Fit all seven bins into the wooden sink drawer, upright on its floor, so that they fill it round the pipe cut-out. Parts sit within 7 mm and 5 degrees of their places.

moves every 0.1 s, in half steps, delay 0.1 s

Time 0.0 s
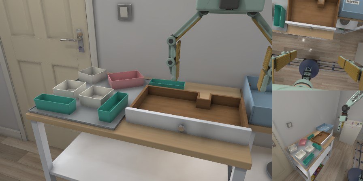C525 R547550365500600500594500467176e505380296

hold
B500503500
B500510500
B500521500
B500532500
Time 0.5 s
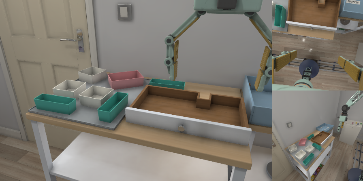C525 R545550366500600500594500466176e504380296

B500541500
B500549500
B500556500
B500561501
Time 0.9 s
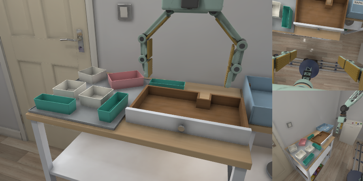C525 R528550372500600500594500466176e489380301

B500564501
B500566500
B500566500
B500563500
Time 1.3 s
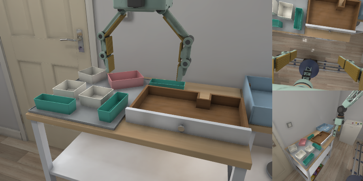C525 R502550382500600500594500467176e463380311

B500559500
B500554500
B500547501
B500538501
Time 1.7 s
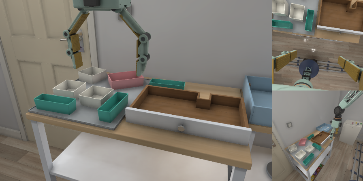C525 R478550390500600500594500467176e439380319

B500528500
B500518500
B500508500
hold
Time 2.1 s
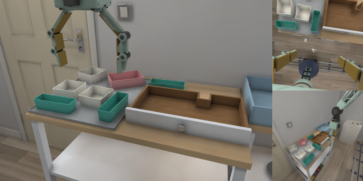C525 R468550394501600500594499467176e427380323

hold
hold
hold
R497502512500500500460
